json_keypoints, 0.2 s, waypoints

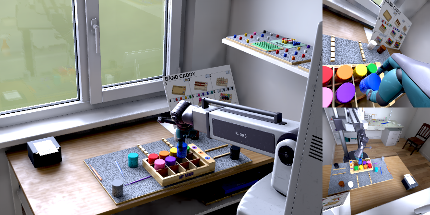R 645 -157 125, 0 1 -100, 51 -86 0, 18, tips 15 18 122, 15 71 123, 7 32 70, -8 28 65, -17 31 57. Base. Camera -386 1012 1000, 64 -65 -41, -70 -71 3
{"arm": {"points": [644.6, -157.9, 244.7, 634.8, -140.7, 124.8, 654.4, -173.8, 124.6], "thumb": [15.2, 18.4, 121.9], "index": [14.8, 71.3, 123.0], "middle": [6.8, 32.4, 69.8], "ring": [-8.1, 28.5, 64.6], "little": [-16.9, 31.0, 56.7]}, "base": [0.0, 0.0, 0.000]}

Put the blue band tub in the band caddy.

{"arm": {"points": [645.7, -156.3, 226.9, 640.0, -145.5, 107.0, 652.0, -166.1, 106.9], "thumb": [16.3, 34.7, 118.6], "index": [16.5, 55.1, 120.2], "middle": [6.7, 32.5, 69.8], "ring": [-8.6, 28.8, 63.2], "little": [-16.3, 31.0, 57.8]}, "base": [0.0, 0.1, 0.000]}
